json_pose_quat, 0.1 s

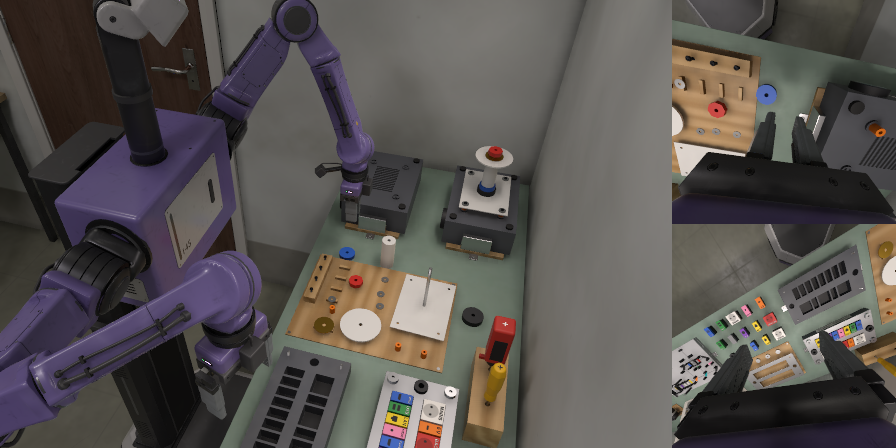R 369 -330 373, 0 0 -100, 29 96 0, 94. L 356 375 121, 0 0 -100, -1 100 0, 26. Base. Camera 628 -732 1092, -21 72 -66, 96 29 1
{"right": {"position": [0.369, -0.330, 0.373], "rotation": [0.000, -0.147, -0.989, -0.002], "gripper": 0.094}, "left": {"position": [0.356, 0.375, 0.121], "rotation": [0.001, -0.003, 1.000, -0.002], "gripper": 0.026}, "base": [0.000, 0.000, 0.000]}

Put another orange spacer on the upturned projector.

{"right": {"position": [0.369, -0.330, 0.374]}, "left": {"position": [0.359, 0.339, 0.112], "gripper": 0.022}}
